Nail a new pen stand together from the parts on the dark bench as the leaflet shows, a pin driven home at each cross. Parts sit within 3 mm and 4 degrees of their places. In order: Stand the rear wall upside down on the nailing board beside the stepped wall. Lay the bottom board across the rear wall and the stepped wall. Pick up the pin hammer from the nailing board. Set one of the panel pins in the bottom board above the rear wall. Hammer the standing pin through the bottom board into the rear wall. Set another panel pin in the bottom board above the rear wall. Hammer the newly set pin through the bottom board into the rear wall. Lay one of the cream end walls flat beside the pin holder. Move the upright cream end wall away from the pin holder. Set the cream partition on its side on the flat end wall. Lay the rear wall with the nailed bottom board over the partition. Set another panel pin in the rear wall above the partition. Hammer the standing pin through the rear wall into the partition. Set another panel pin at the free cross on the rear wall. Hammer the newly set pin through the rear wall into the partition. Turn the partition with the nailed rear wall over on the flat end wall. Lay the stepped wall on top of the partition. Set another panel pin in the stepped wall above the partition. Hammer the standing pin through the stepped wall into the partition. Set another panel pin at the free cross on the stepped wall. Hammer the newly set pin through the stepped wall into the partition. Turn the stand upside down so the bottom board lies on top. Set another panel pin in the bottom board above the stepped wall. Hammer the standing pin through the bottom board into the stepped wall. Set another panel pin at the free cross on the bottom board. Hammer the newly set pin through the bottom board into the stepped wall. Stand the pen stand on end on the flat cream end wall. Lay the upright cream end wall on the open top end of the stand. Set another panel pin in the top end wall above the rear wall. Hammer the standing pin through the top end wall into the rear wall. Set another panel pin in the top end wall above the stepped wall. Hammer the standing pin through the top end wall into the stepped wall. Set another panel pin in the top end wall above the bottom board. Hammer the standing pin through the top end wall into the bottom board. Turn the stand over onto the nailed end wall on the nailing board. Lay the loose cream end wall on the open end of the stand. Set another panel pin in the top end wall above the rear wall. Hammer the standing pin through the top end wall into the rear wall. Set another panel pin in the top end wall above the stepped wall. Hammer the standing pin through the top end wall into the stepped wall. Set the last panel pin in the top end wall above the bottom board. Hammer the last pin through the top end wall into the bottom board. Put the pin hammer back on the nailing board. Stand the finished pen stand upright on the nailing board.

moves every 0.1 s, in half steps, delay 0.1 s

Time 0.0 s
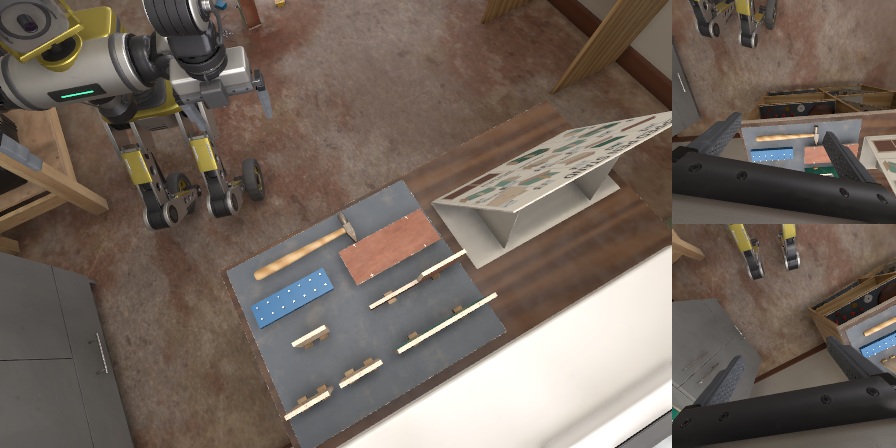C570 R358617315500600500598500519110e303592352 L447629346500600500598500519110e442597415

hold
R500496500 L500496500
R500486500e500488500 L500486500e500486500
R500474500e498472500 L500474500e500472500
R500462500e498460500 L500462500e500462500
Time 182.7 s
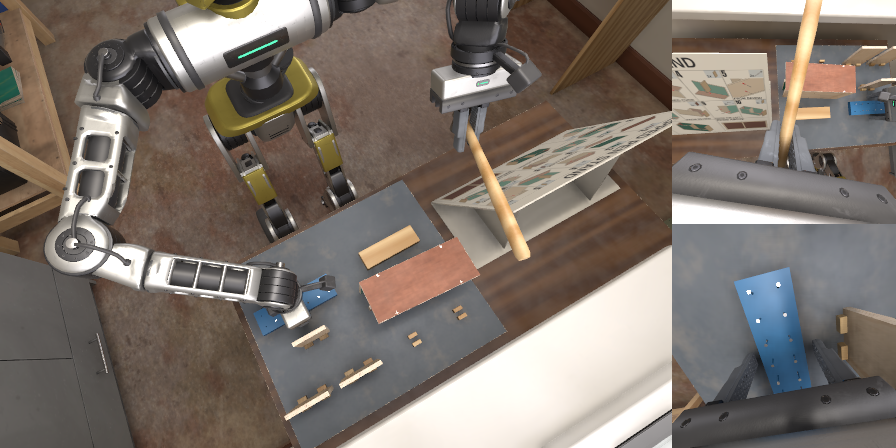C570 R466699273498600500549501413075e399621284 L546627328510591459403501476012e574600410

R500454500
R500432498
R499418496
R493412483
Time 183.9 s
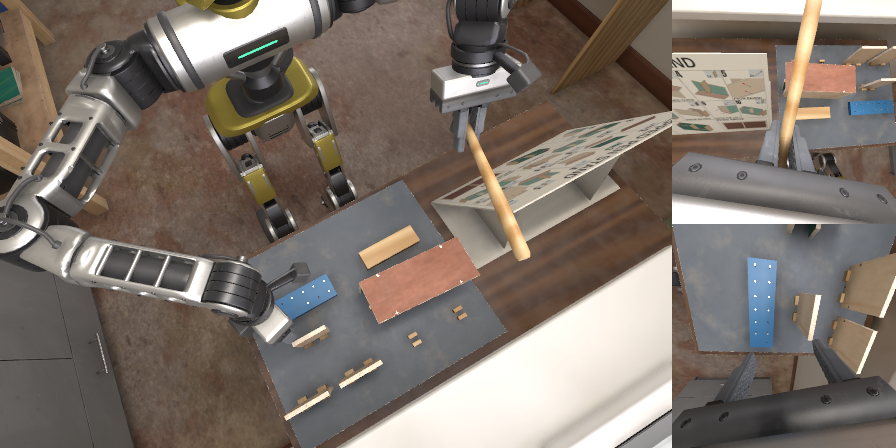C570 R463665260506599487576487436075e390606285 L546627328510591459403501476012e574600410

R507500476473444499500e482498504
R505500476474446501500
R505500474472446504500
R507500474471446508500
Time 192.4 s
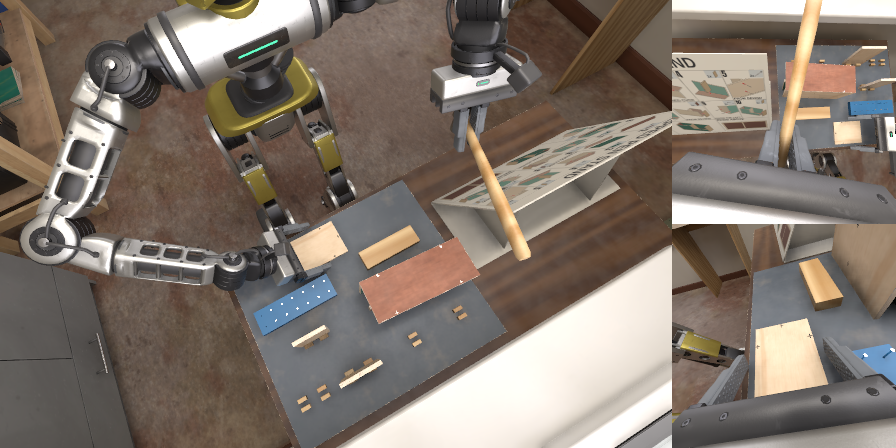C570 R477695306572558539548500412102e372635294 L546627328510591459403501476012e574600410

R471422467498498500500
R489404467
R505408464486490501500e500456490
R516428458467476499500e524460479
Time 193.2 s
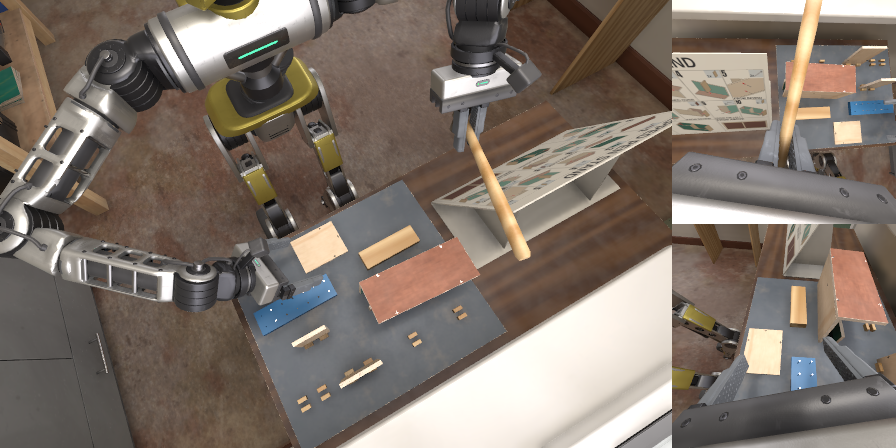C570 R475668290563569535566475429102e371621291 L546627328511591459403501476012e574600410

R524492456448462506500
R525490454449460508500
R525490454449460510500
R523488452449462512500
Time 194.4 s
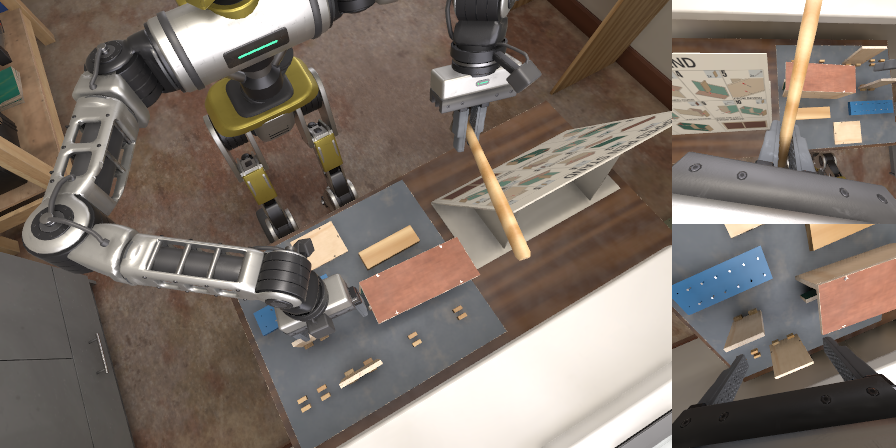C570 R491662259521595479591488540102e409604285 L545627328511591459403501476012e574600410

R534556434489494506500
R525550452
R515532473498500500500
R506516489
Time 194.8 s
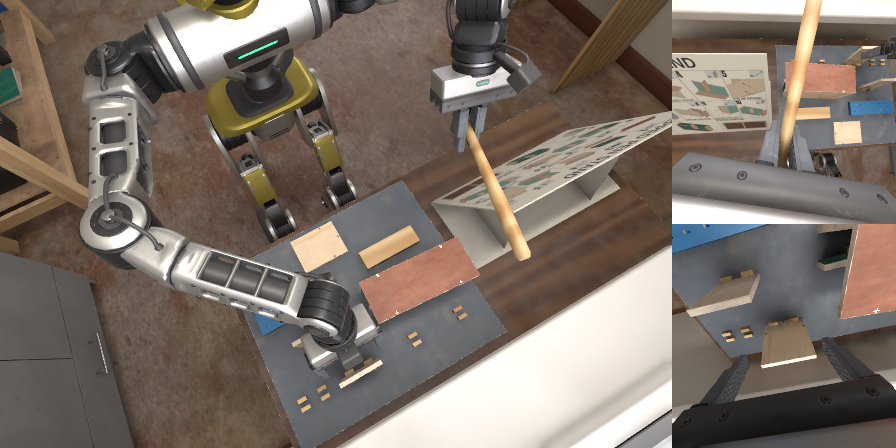C570 R498671245516594471588500548099e422609287 L546627328511591459403501476012e574600410

hold
hold
hold
R505522495
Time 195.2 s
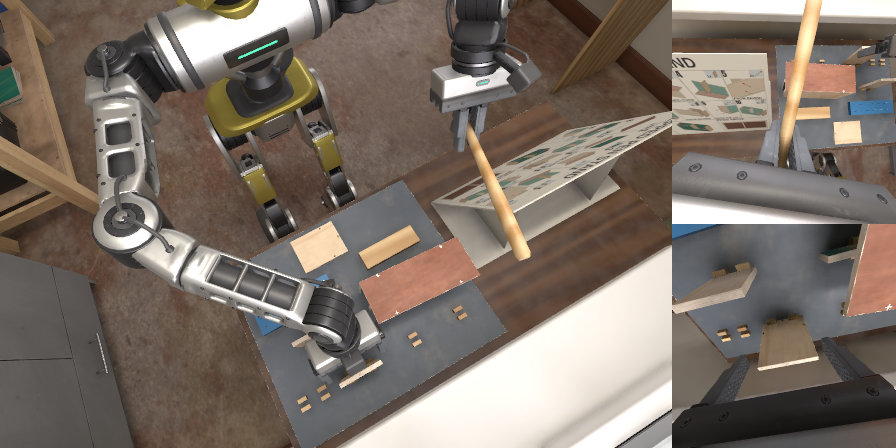C570 R499673244516594470588501548099e424611287 L545627328510591459403501476012e573600410

R508544488500500498500
R509554486
R507544486
R505526493
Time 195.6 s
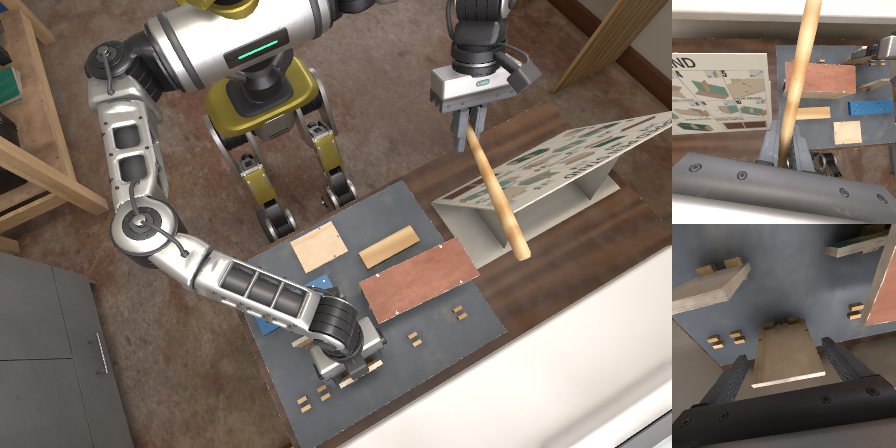C570 R500681241516594470588500548099e427615288 L545627328510591459403501476012e574600410

R502508498
hold
R498498498500500500460
R500500500500500500460
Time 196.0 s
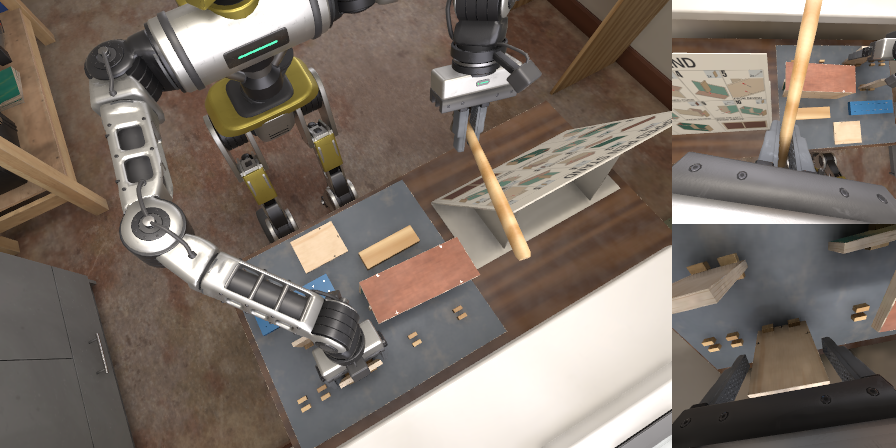C570 R501683241516594470588500548094e428617289 L545627328510591459403501476012e574600410

R500500500500500500460
R500500500500500500490
R500500500500500500490
R500500500500500500490
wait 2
R500474500
R500446500
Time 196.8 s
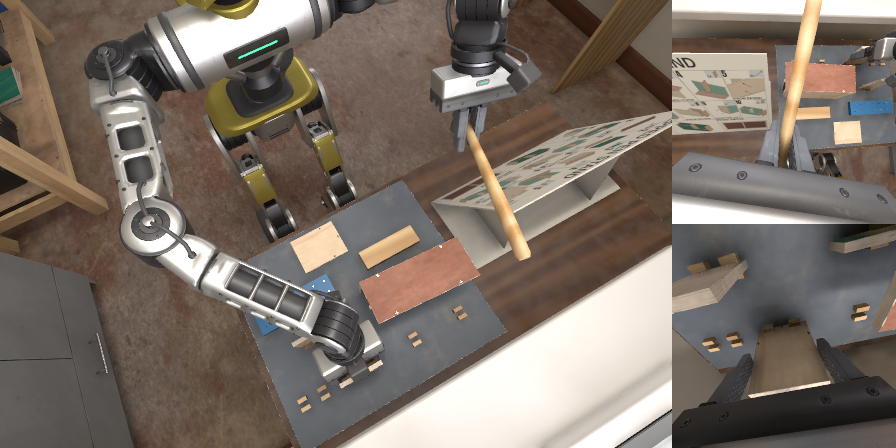C570 R501683241516594470588500548086e428617289 L545627328510591459403501476012e574600410

R500412500
R499396504
R491392518
R483402538
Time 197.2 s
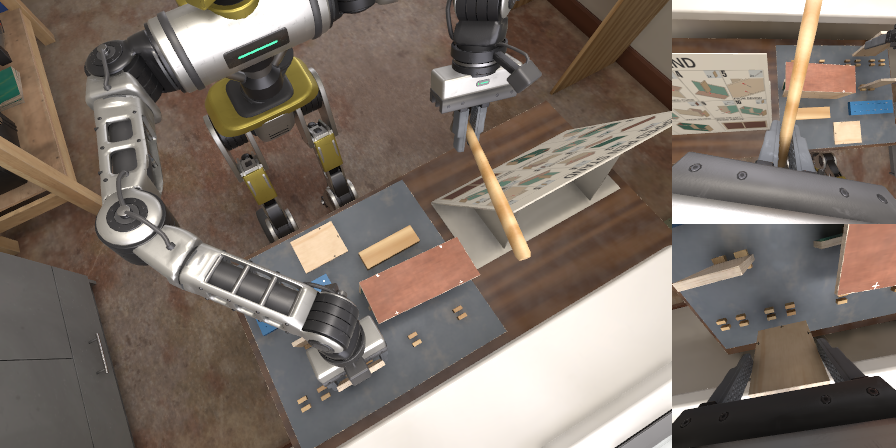C570 R501664241517594470588500548086e426609288 L546627328510591459403501476012e574600410

R468432566
R457464590
R452484606
R457490609
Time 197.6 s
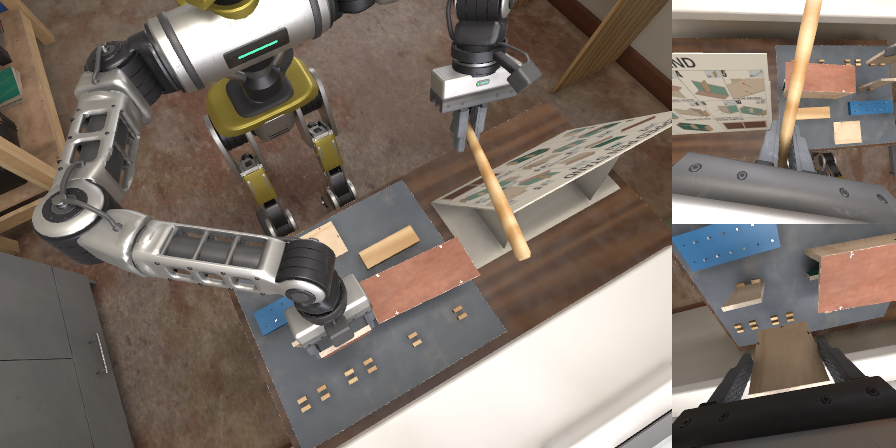C570 R493651257517594469588500548086e415599286 L545627328510591459403501476012e574600410

R468498613
R483506616
R499516616e517486505
R513520616
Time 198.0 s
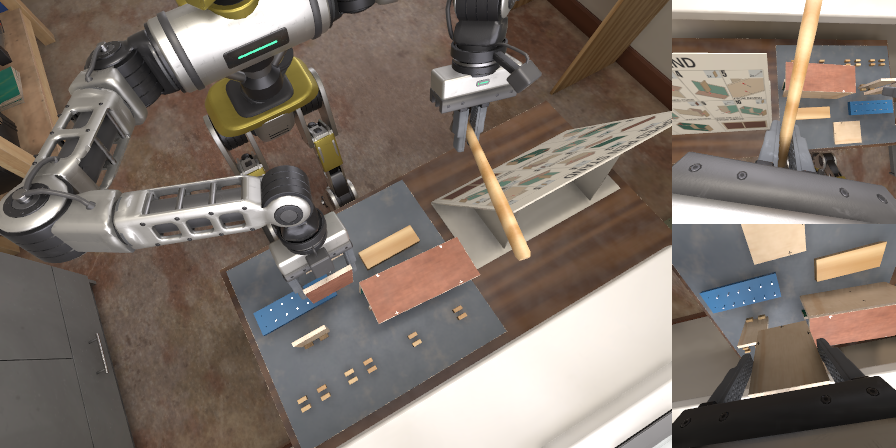C570 R488651280517594469588500548086e407596286 L545627328510591459403501476012e574600410

R519524614
R519526614
R523530612
R528536607500500500500
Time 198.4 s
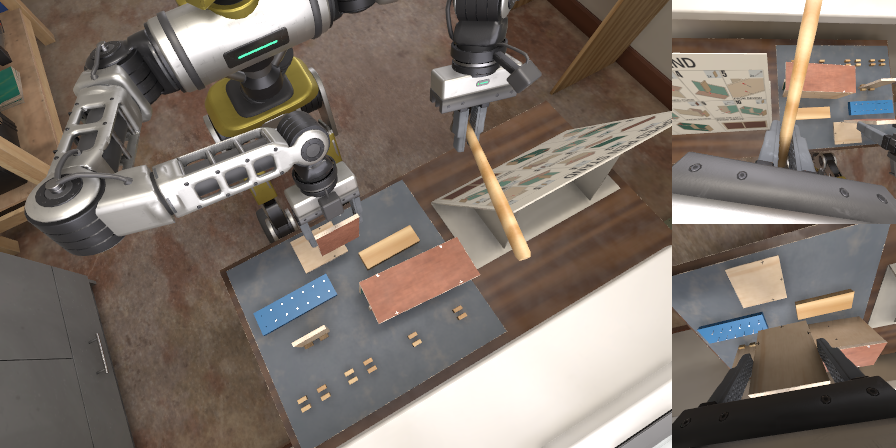C570 R491656305516594470588500548086e417594288 L545627328511591459403501476012e574600410

R536552595
R543566581
R548576568
R549576559
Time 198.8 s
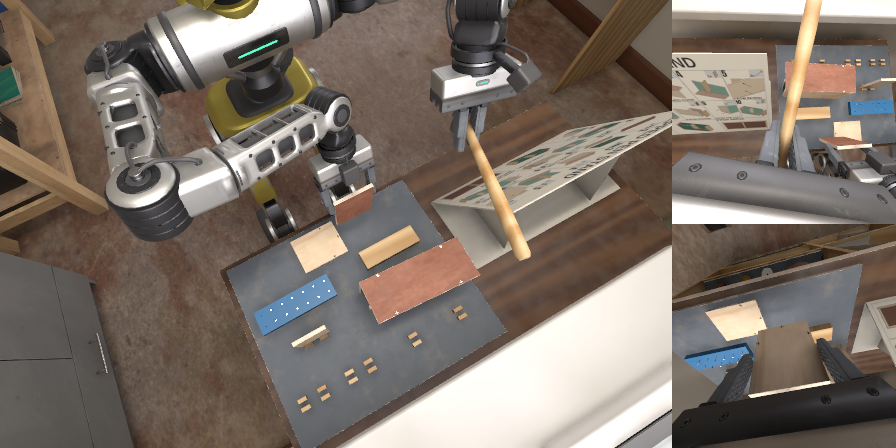C570 R500668324516594469588501548086e436598293 L545627328511591459403501476012e574600410

R540562547
R529542533
R513522516
R505506503
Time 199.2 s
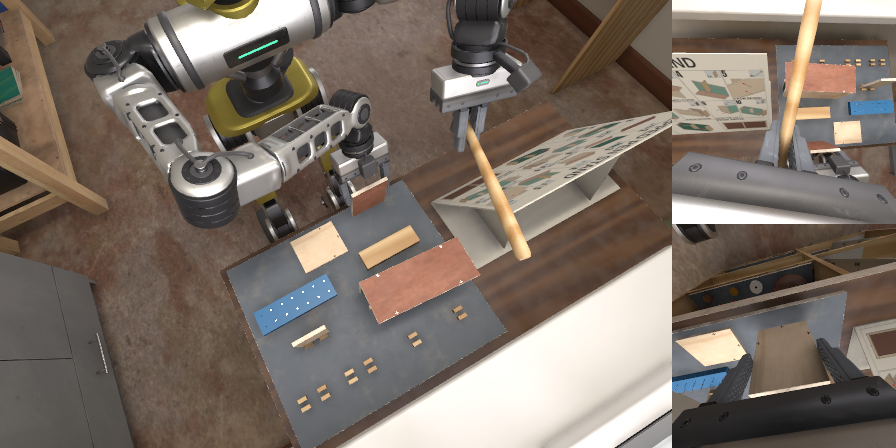C570 R507680333516594470588501548086e449606301 L545627328510591459403501476012e574600410

hold
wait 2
R498506502
R498514502
R498516502
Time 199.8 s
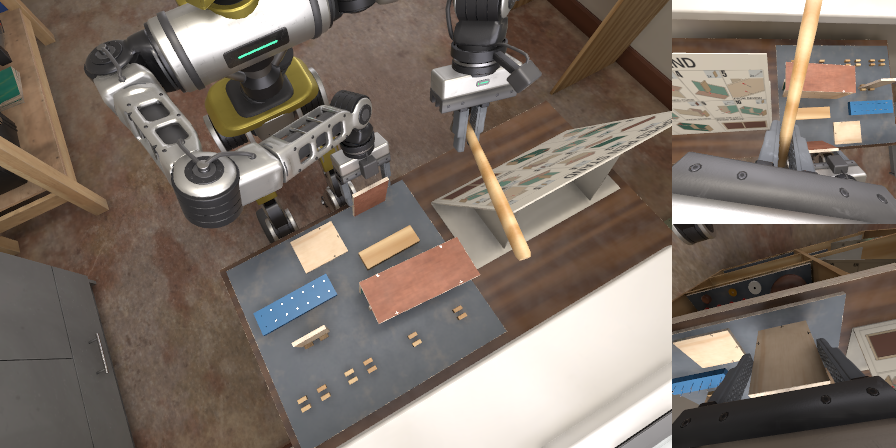C570 R507681333516594470588500548086e450607301 L545627328510591459403501476012e574600410

R500512500
R500506500
hold
hold
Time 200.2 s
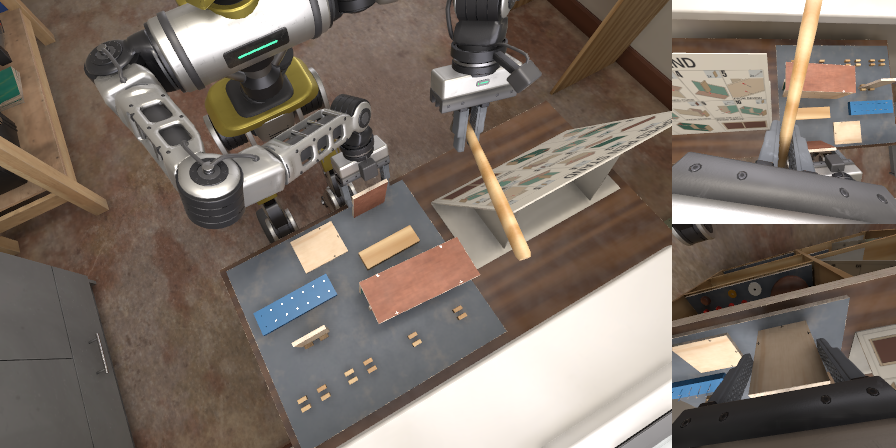C570 R507683333516594470588500548086e450609301 L545627328510591459403501476012e574600410

R500500500502500500516
hold
R500500500500500500500
hold
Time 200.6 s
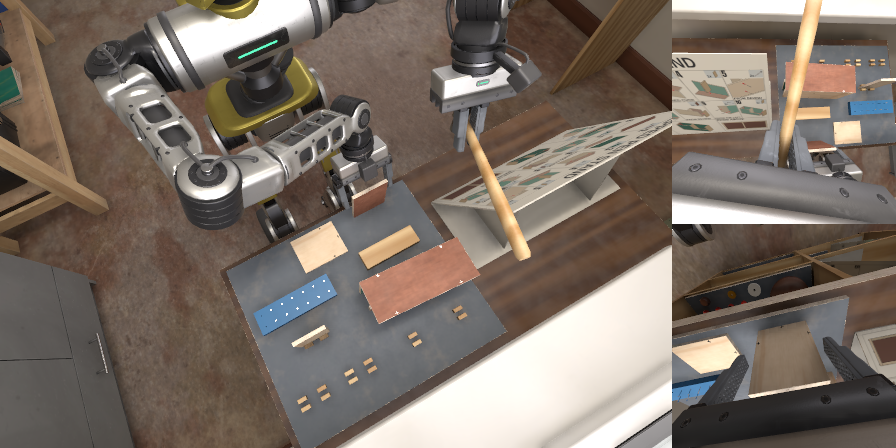C570 R507683333516594470588500548102e450609301 L545627328510591459403501476012e574600410

hold
hold
R498496502
R495478507
R491454514
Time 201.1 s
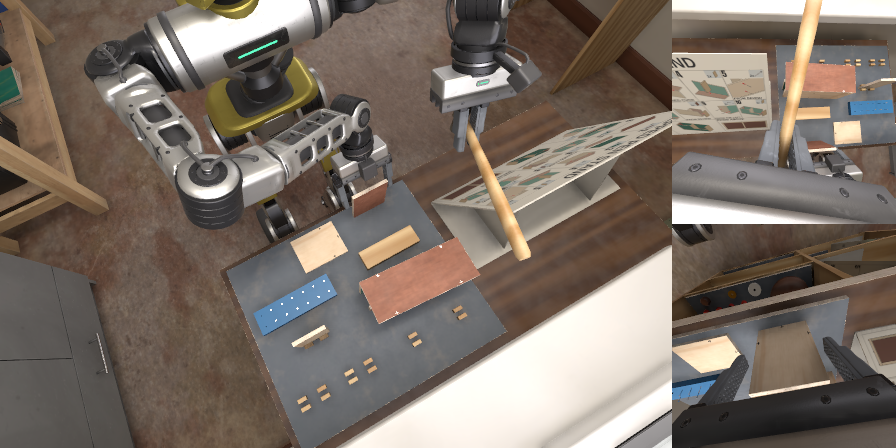C570 R507683334516594470588500548102e450609301 L545627328510591459403501476012e574600410

R485434517
R476426513
R457442478
R437464441
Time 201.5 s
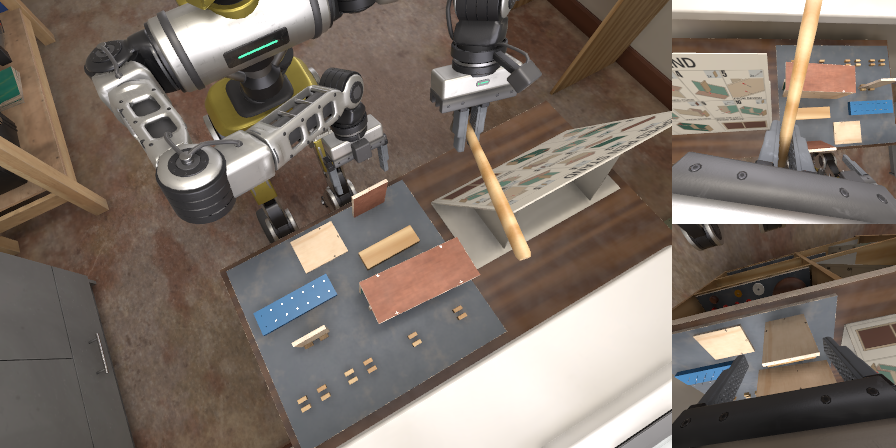C570 R503669336517594470588500548102e448602301 L546627328510591459403501476012e574600410

R426478419
R424482415
R424486415504506501500
R428488417511514502500
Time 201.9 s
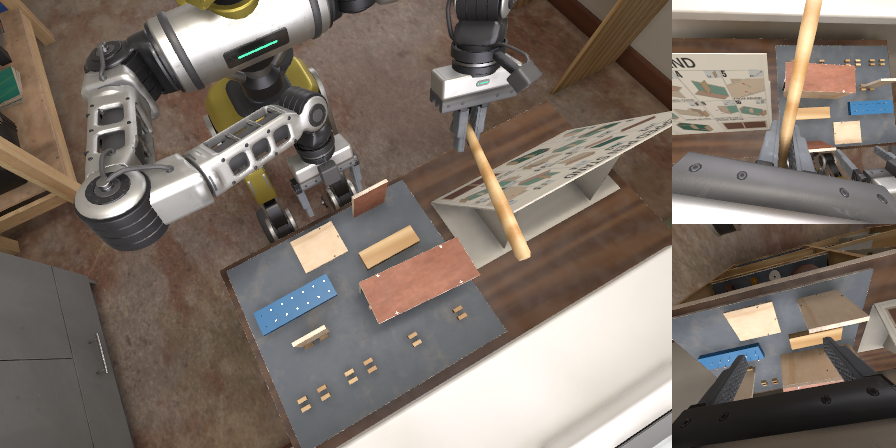C570 R487664319517594471588499548102e428597290 L545627328510591459403501476012e574600410

R441496422523528503500
R453502430535540503500
R465506438543546501500
R470506445545548501500
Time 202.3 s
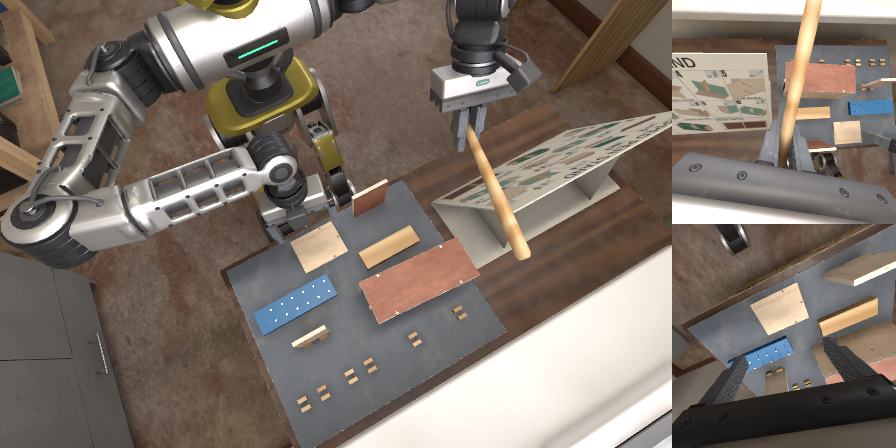C570 R475663303511599487596493526102e405600285 L546627328510591459403501476012e574600410

R475506448545548499500
R478506449544546495500e447526502
R479504447545544491500e450522506
R481502447545544489500e455526507
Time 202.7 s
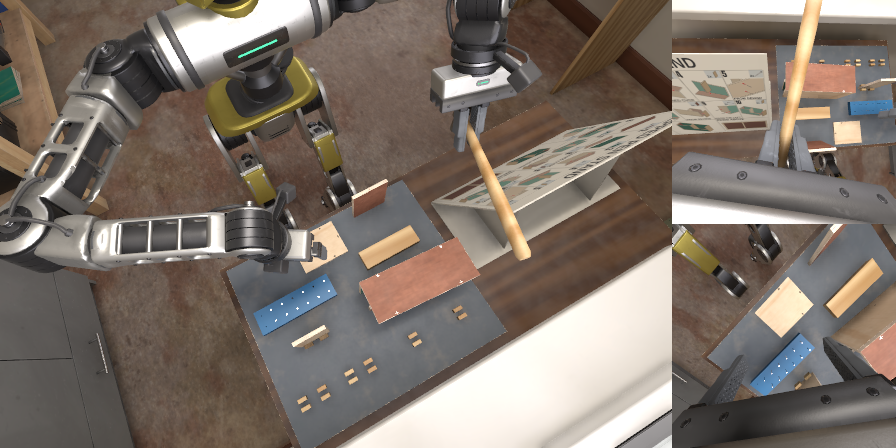C570 R470664292513598517599488488102e392606285 L546627328510591459403501476012e574600410

R481502445544544487500
R483500444544544485500
R482500440543544483500
R481500438543544479500
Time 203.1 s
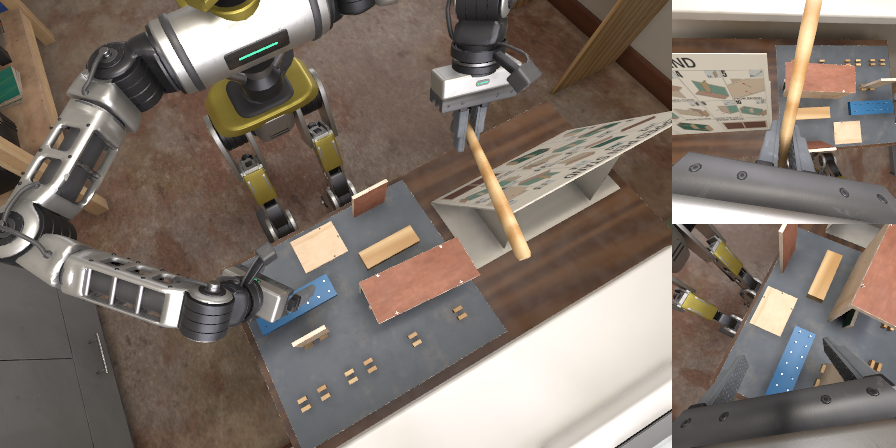C570 R466664280532585541588489453102e383613286 L545627328510591459403501476012e573600410

R483500434542542475500
R482498432542542473500
R483500428539544472500
R487508425535542472460
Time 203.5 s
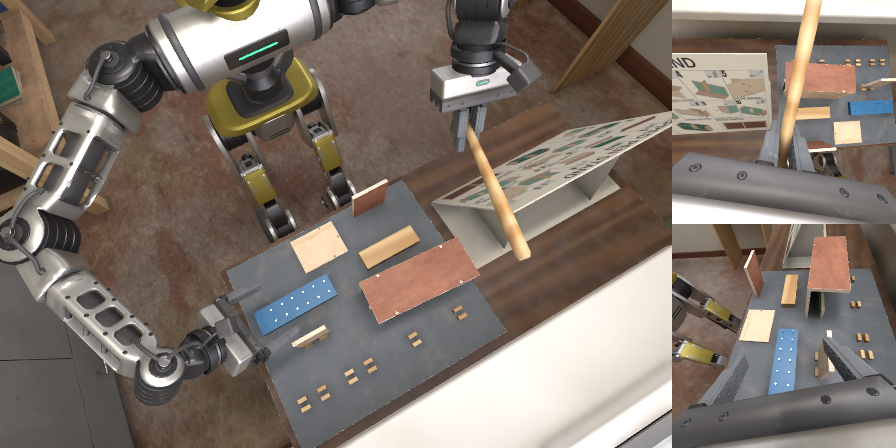C570 R462664266561562549566494426102e378621288 L545627328510591459403501476012e573600410

R502536430526532478460
R521562443515520485460
R529564461507510493475
R525550481
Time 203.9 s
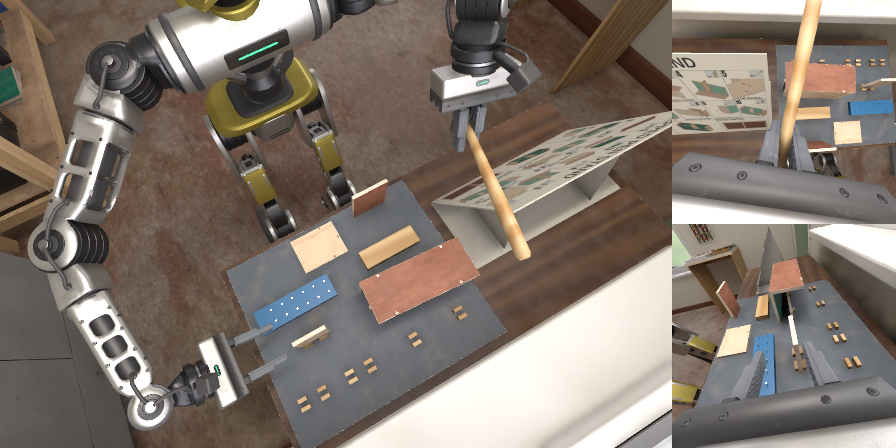C570 R464673252578544544549500413038e383630288 L546627328511591459403501476012e573600410

R515526493
hold
hold
R500500500
hold
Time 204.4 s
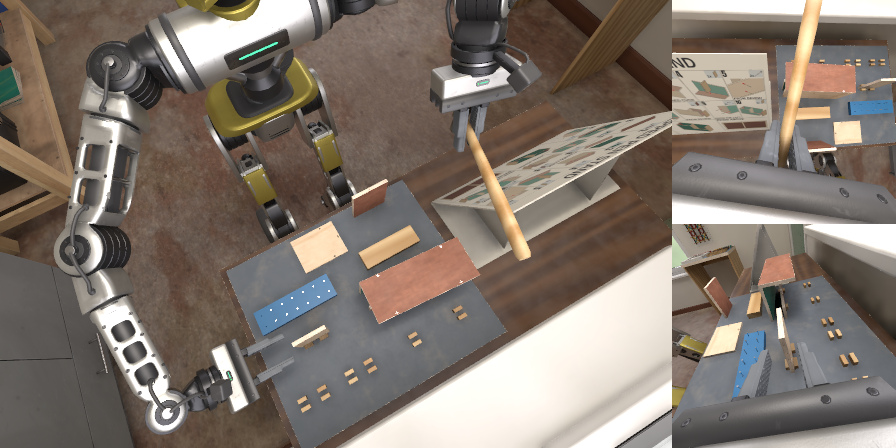C570 R466678250579544543548500413036e391634288 L545627328510591459403501476012e573600410

hold
R516508509
R532518516500502500500
R541522522e514506499
R541522520
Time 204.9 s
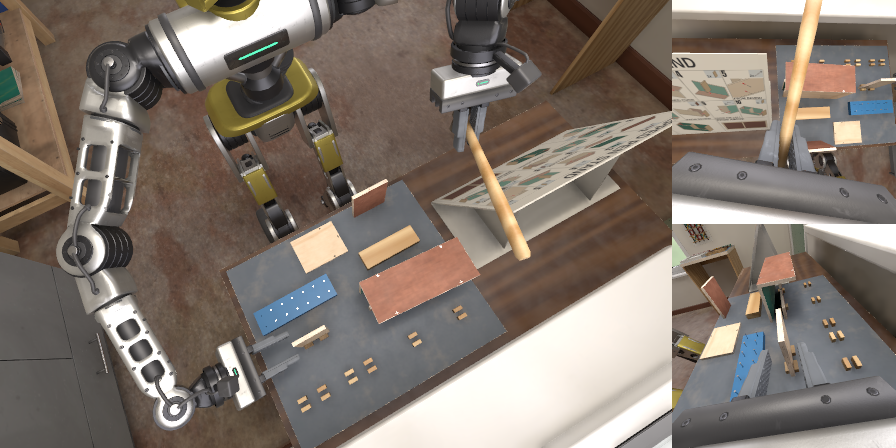C570 R469680252579544543548500412036e392635288 L545627328510591459403501476012e573600410

R537520519
R528518517
R516508509
hold
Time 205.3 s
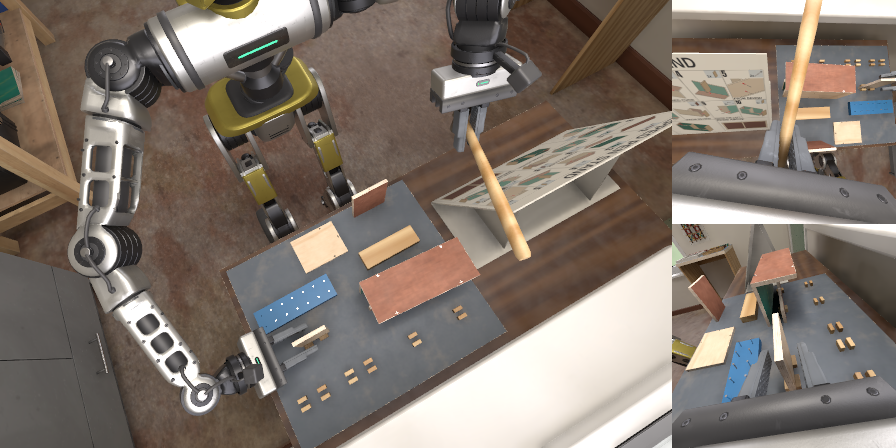C570 R477684256579544543548500412036e395637288 L546627328510591459403501476012e574600410

hold
R500500500500500500464
hold
hold
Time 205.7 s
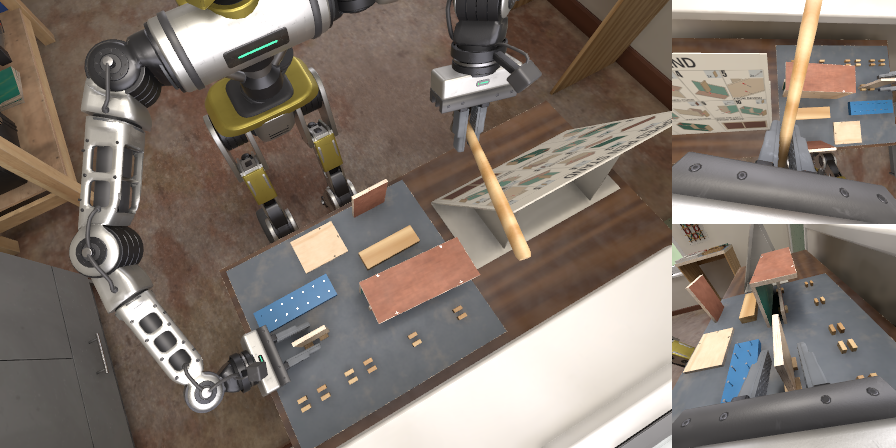C570 R478684256579544543548500412028e395637288 L545627328510591459403501476012e574600410

hold
hold
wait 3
R500482500
R500460500
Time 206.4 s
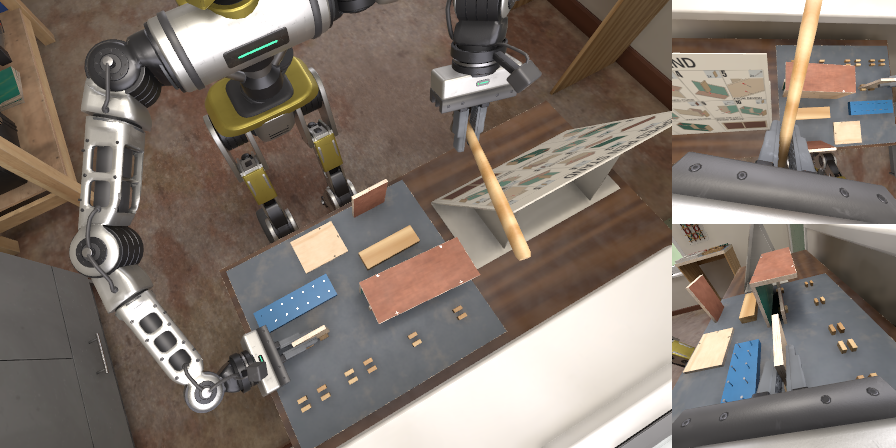C570 R478684256579544543548500412007e395637288 L545627328510591459403501476012e574600410

R498436502
R496422509
R491424526
R488436543
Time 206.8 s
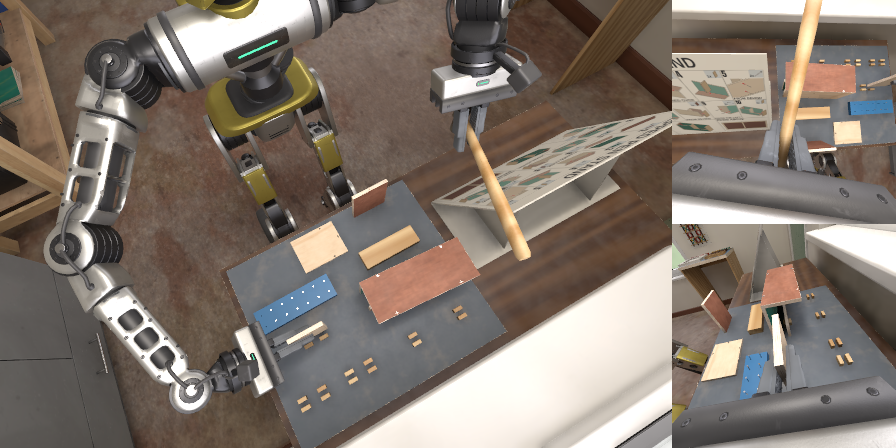C570 R477670257579544542548500412007e389631287 L545627328510591459403501476012e574600410

R489456545
R491474535
R493490518
R497496507
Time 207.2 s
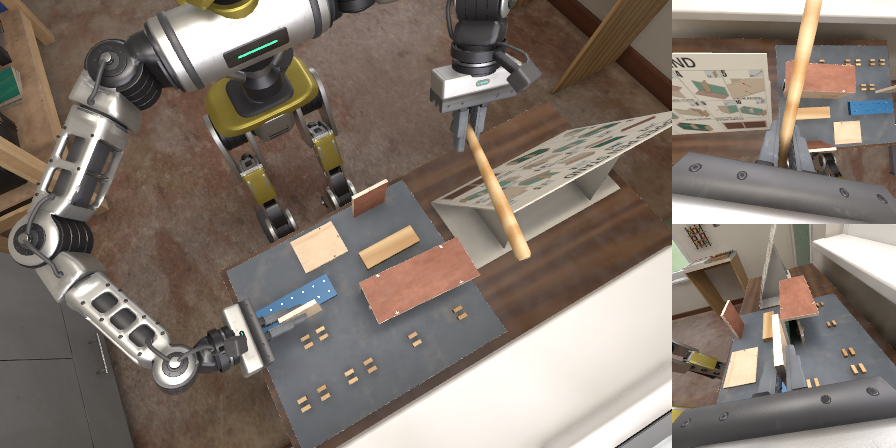C570 R475662266579544542548500412007e379627289 L545627328510591459403501476012e574600410

hold
R500500500
B499500500
B494500501
B487500502
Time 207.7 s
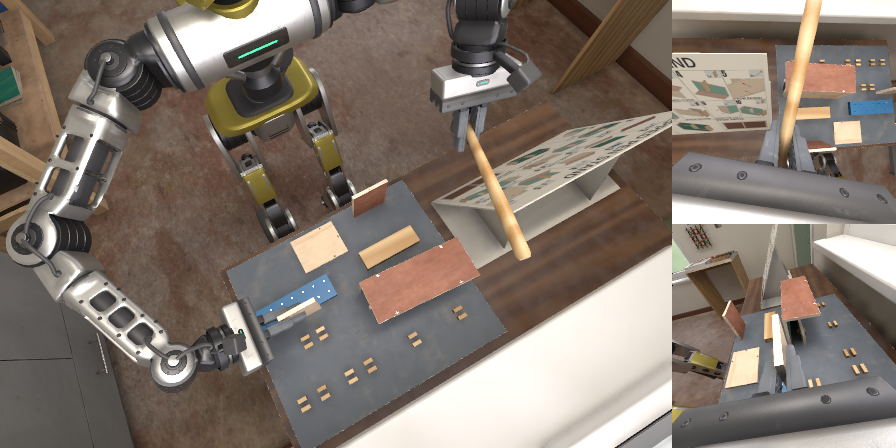C570 R475662266579544543548500412007e378627289 L545627328510591459403501476012e573600410

B486500502
hold
hold
hold
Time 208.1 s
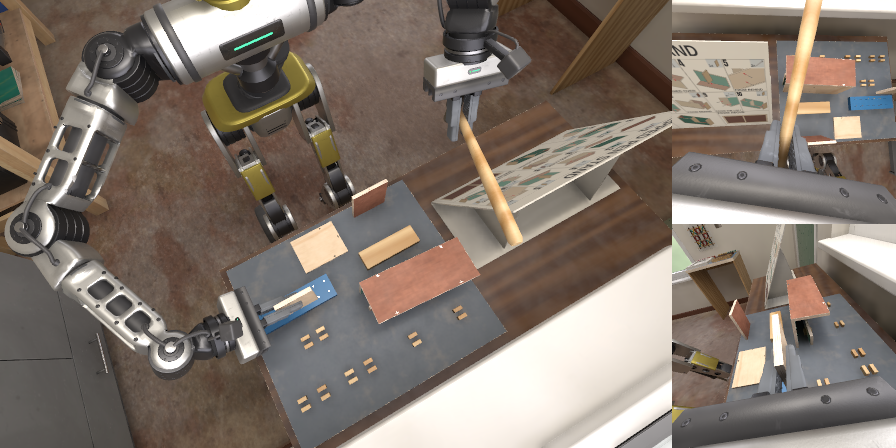C570 R473661271579544543548499412007e376627293 L543626333511591459403501476012e571600415

hold
hold
hold
R498504509489492504500
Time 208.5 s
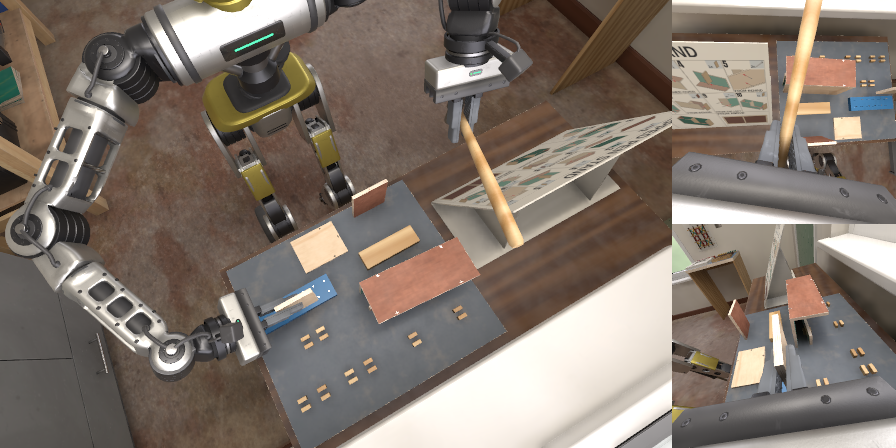C570 R474662270579544543548500412007e376627293 L544627332511591459403501476012e571600414

R496508521475482507500
R496512529461472510500
R495514534454466513500
R493514536452464516500
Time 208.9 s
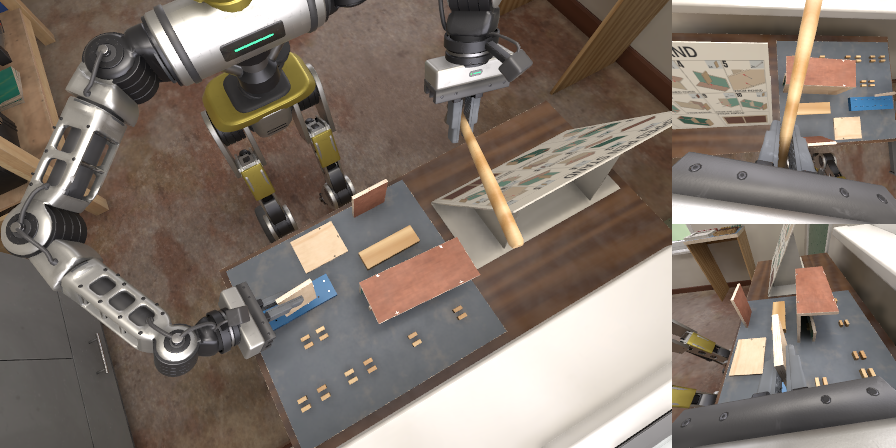C570 R473663274572554544558488420007e376624292 L544627332511591459403501476012e571600414

R493516534452464516500
R492516532452464514500
R492514532452464514500
R492512532452464514500
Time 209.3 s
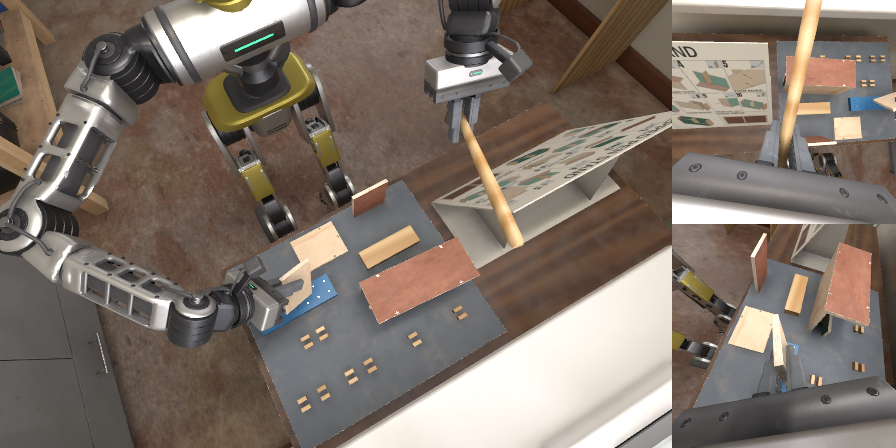C570 R472667281553576537579471446007e377619291 L544627332511591459403501476012e571600414

R494512532452464514500
R494512530452464516500
R495510527452464516500e519470494
R495510527452464514500e519472494
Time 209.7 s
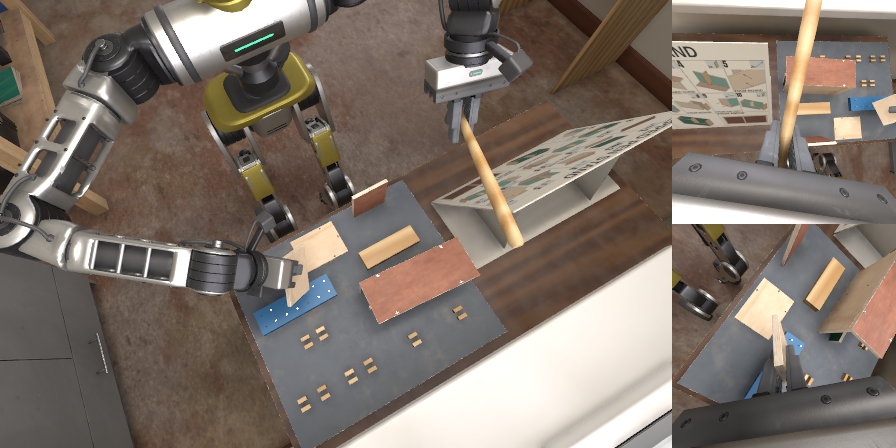C570 R470669288537591518592467481007e379614291 L544627332511591459403501476012e571600414

R495510527452464514500e525472495
R495508527452466514500e529478494
R497506527450466514500
R498508529450464514500
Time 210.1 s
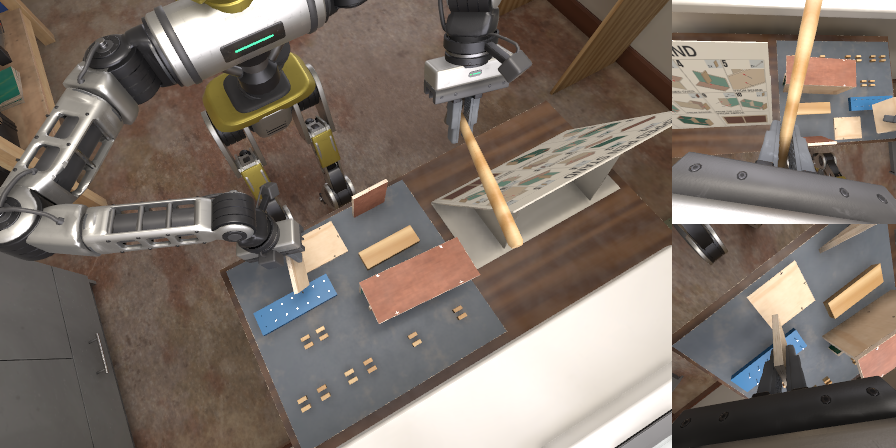C570 R469672294525596492596476517007e384609289 L544627332511591460403501476012e571600414

R498520531454466513500
R499542537464472511500
R500566539475480507500
R499566533487490505500
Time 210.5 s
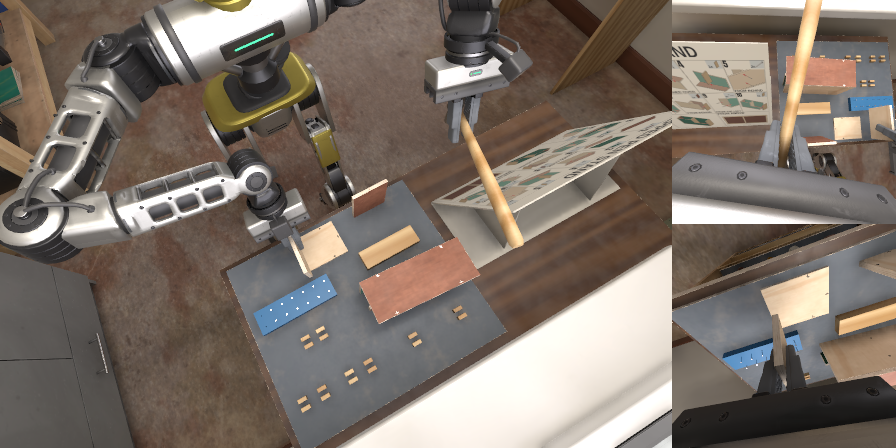C570 R469676301521592466590496544007e395608288 L544627332511591459403501476012e571600414

R498550523
R500526510500500500500
hold
R498500500
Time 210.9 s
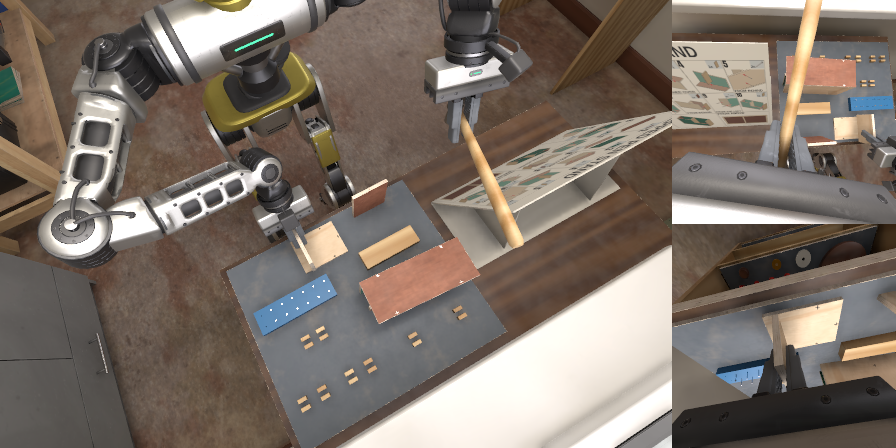C570 R469687306521590461587500548007e401615288 L544627332511591459403501476012e571600414

hold
R500500500
R500508502
R500514502
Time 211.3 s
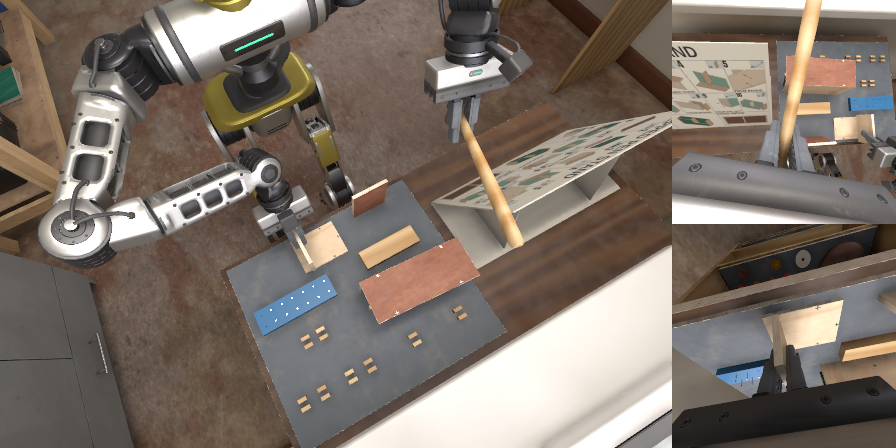C570 R469687306521590462588500548007e401615288 L544627332511591459403501476012e571600414

R500516502
R500512500
hold
hold
